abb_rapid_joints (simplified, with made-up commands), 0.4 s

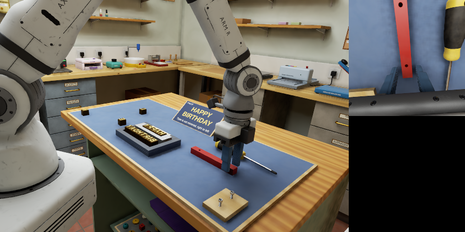R joints 55 33 114 0 32 -115, 334 -398 35, 0 -1 -100, 87 -50 1, 35. Torso joints 542. Base. Camera -251 -420 360, 90 28 -33, 32 -95 5
MoveAbsJ [55.4,32.8,114.3,-0.2,32.4,-115.3], v10, fine, tool0;
g_MoveTo 34.8;
Set_torso [542.2];
Set_base [0.0,0.0,0.0];

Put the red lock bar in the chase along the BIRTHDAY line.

MoveAbsJ [55.4,32.9,114.3,-0.1,32.2,-115.3], v10, fine, tool0;
g_MoveTo 10.8;
